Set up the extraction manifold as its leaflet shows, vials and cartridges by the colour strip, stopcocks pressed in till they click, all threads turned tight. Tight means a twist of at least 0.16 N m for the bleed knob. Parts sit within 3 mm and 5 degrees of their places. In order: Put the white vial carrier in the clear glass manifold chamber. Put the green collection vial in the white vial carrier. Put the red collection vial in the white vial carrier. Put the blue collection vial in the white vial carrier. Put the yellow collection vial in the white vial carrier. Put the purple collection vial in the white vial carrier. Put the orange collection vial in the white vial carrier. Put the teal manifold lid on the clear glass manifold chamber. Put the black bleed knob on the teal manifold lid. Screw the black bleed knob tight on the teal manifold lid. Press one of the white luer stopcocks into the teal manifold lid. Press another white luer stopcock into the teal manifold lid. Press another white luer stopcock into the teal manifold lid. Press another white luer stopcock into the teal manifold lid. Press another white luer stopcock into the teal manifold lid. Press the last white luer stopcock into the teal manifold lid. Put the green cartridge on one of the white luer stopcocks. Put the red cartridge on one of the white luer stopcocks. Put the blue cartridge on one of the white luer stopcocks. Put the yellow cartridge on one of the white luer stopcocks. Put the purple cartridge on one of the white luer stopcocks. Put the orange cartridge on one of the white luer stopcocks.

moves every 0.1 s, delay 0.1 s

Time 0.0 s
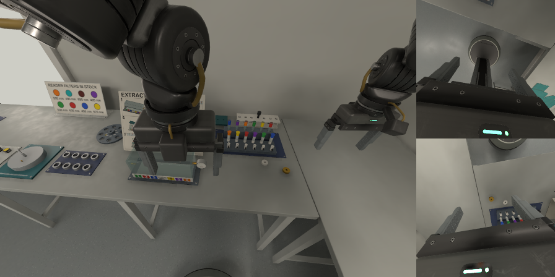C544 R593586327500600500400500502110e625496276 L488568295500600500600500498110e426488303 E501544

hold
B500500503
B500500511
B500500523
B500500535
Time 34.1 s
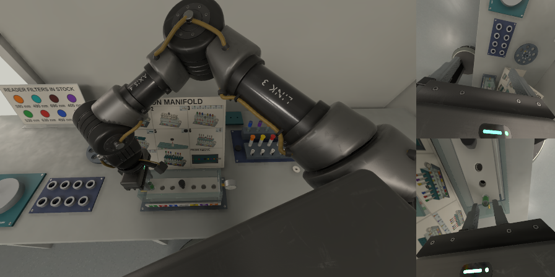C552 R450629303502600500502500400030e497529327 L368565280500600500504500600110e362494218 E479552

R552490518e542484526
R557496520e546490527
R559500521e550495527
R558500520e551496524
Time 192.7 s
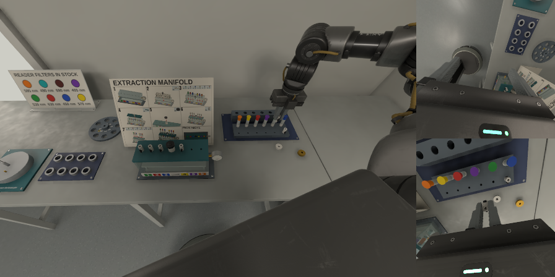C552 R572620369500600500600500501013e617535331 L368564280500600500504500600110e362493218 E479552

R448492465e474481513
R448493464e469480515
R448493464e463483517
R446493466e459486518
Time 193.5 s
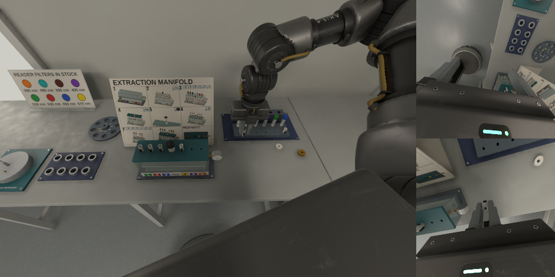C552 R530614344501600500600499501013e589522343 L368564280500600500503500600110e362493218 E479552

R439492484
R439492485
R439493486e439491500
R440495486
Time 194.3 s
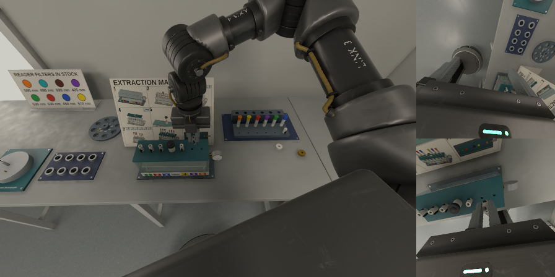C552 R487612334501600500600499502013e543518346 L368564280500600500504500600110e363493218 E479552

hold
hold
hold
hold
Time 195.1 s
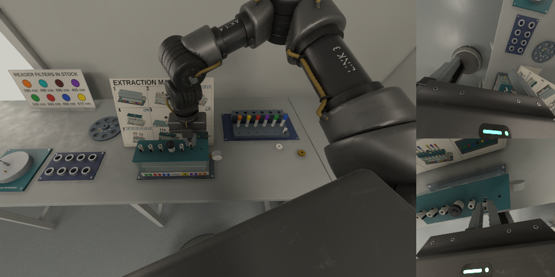C552 R485616333500600500600500502013e540522346 L368564280500600500504500600110e362493218 E479552

R500511500
R500511500
R500511500
R500511499
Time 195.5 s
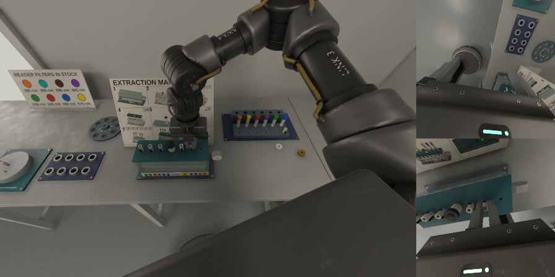C552 R485621333499600501600501501013e539525347 L368564280500600500504500600110e362493218 E479552

R500511500
R500514500
R500515500
R500512500
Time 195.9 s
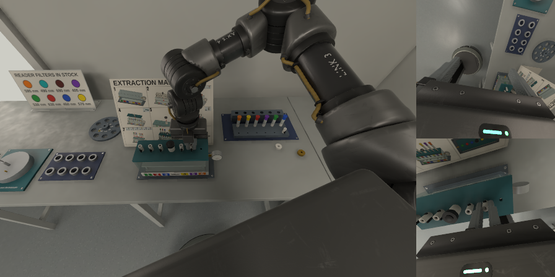C552 R484622334499600501600501501013e538527348 L368564280500600500504500600110e362493219 E479552

R500505500
R500498500e501496499
R500497500e500494498
R500497499
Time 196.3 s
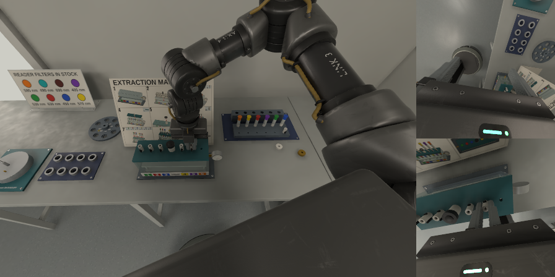C552 R485621333499600501600501502013e539526347 L368564279500600500504500600110e362493218 E479552

hold
hold
hold
hold
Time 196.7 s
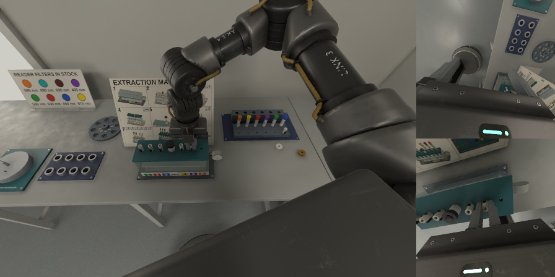C552 R485621333500600501600500501013e538525347 L368563280500600500504500600110e362493218 E479552

R501500500
R501502500500500500510
R501502500500500500506
hold
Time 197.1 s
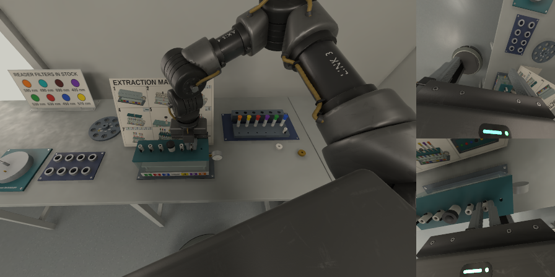C552 R485621333500600501600500501013e538525347 L368564280500600500504500600110e362493218 E479552

hold
R500498500
R500486499
R503474501500500500504
R520475508
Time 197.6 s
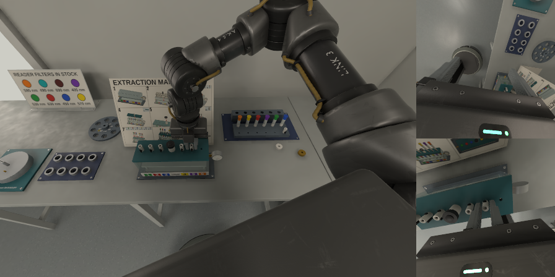C552 R485620333500600500600500501019e539524347 L368564279500600500504500600110e362493218 E479552

R539486515
R552499521
R556507523e555503504
R557511523
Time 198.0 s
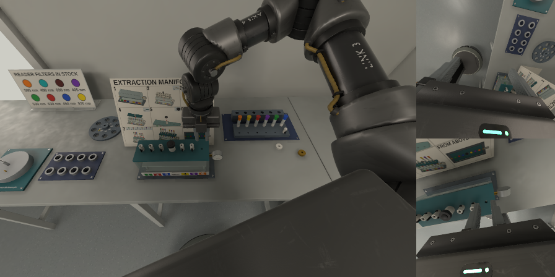C552 R497613338499600501600501501023e553520348 L368564280500600500504500600110e363493218 E479552

R556510522
R555510521
R556510521
R556510522e552509489
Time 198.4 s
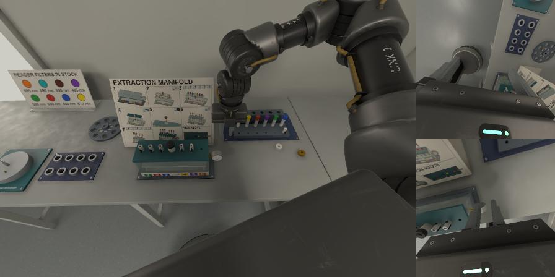C552 R519618347499600500600501501023e576524347 L368564280500600500504500600110e362493218 E479552

R556510523e549509486
R556510523e547510484
R555510522e544512483
R555509522e540511482
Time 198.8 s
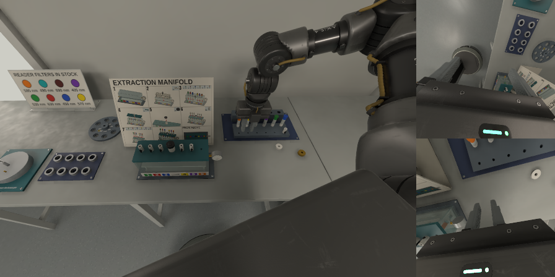C552 R541622355499600500600501501023e596528342 L368564279500600500504500600110e362493218 E479552

R556510522
R556510522
R555510522500500499500
R556510523
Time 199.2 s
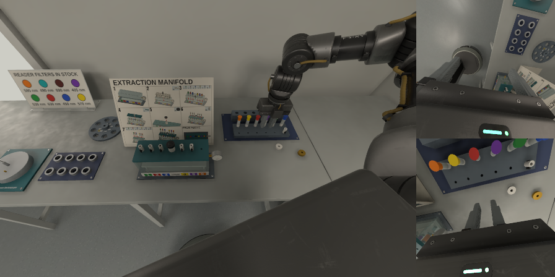C552 R563626364499600500600501501023e612533334 L368564280500600500504500600110e362493218 E479552

R554511522e520509486
R551518520e517515489
R544526518e511519494
R530530512e506521498
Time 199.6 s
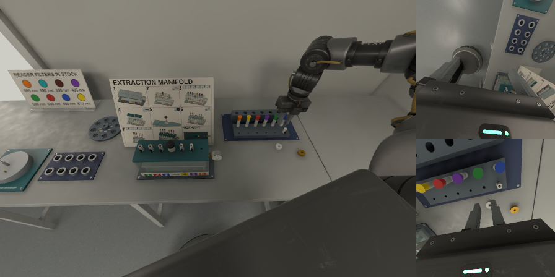C552 R585631372500600500600500502023e620538329 L368564280500600500504500600110e362493218 E479552

R515527506e503519500
R503516502e499513502
hold
R499500500
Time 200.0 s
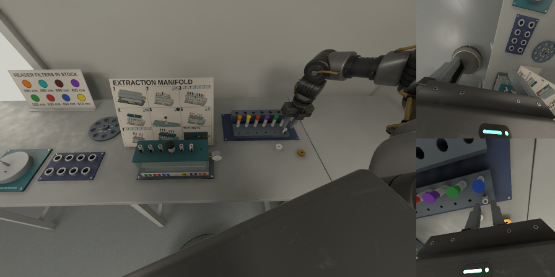C552 R593641375500600500600500501023e622545328 L368564279500600500504500600110e362493218 E479552

hold
hold
R500507501
R499513501
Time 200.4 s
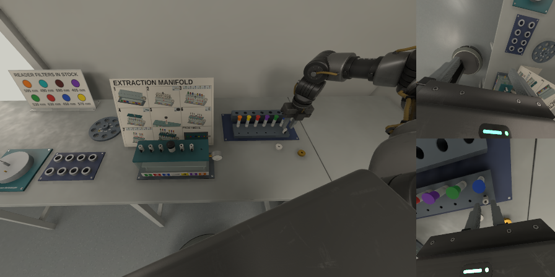C552 R593641375500600500600500502023e622545328 L368564280500600500504500600110e362493218 E479552

R499517500
R499517500
R500512500
hold
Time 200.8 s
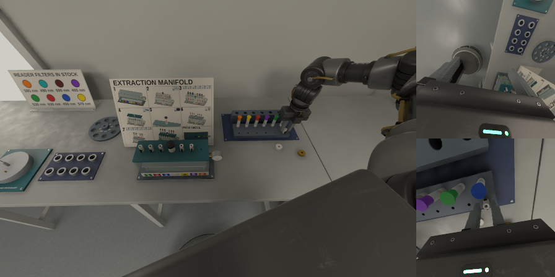C552 R593646376500600500600500502023e621548330 L368564280500600500504500600110e362493218 E479552

hold
R500499499500500500477
hold
hold
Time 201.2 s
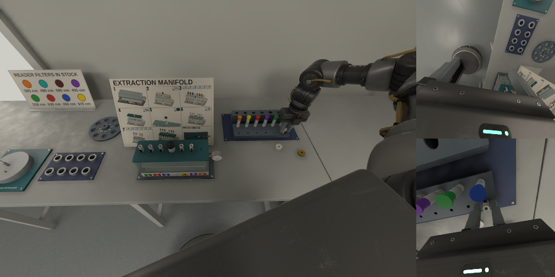C552 R593648376500600500600500502023e620549330 L368564280500600500504500600110e362493218 E479552

hold
R500498500
R500490500
R499479500
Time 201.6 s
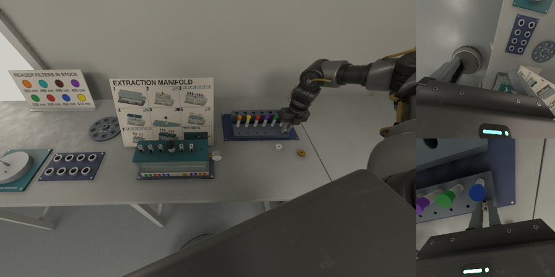C552 R593648375500600500600500502013e620548330 L368564280500600500504500600110e362493218 E479552

R499462500
R498448498
R488444494
R475450489e497477499
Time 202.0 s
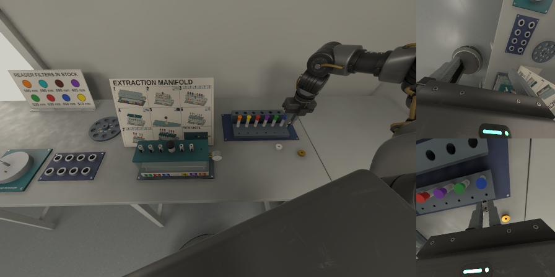C552 R592632375500600501600500501013e623544327 L368564280500600500504500600110e362493218 E479552

R459464483e490477505
R449479478e484480510
R444489475e478480514
R443492475e473482517
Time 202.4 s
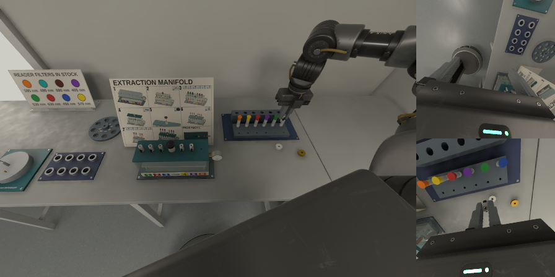C552 R576619368500600501600500501013e620535328 L368564280500600500504500600110e362493218 E479552

R443492475e470483518
R443493475e467486519
R442493475e462487520
R442493475e457488520
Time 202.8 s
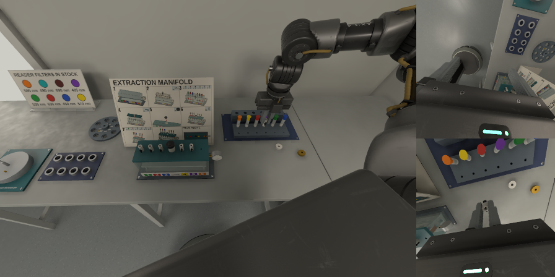C552 R554616359500600501600500501013e608528335 L368564280500600500504500600110e362493218 E479552

R442493475e454488519
R442493475e451488517
R442493474e447488515
R443492474e445489512
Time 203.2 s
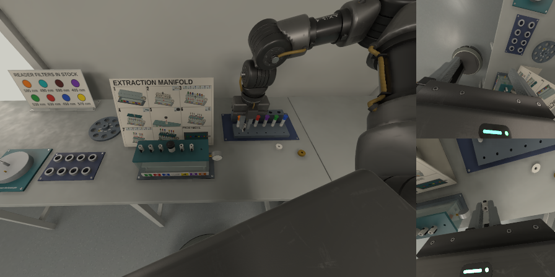C552 R531613349500600500600500501013e590523343 L368564280500600500504500600110e362493218 E479552

R443492475e443488508
R443493476
R443495476
R446499476
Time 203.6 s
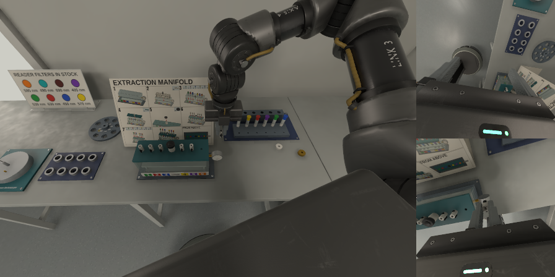C552 R509610340501600500600499501013e568519347 L368564280500600500504500600110e362493218 E479552

R460507482
R475514489
R490511496
hold
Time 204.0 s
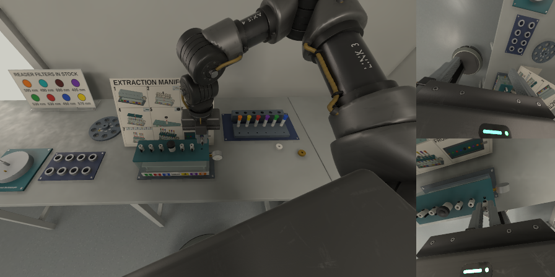C552 R494613333501600500600499501013e550520347 L368564280500600500504500600110e363493218 E479552

hold
R501500500
hold
R500503500
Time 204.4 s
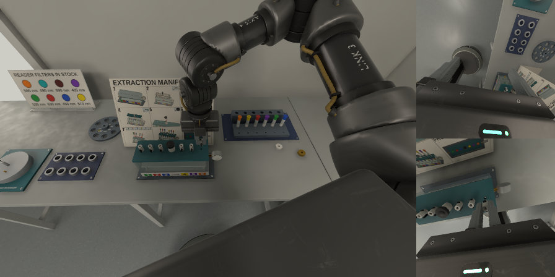C552 R494614333500600500600500501013e548521348 L368564280500600500504500600110e362493218 E479552

R500507500
R500510499
R501511499
R501511499
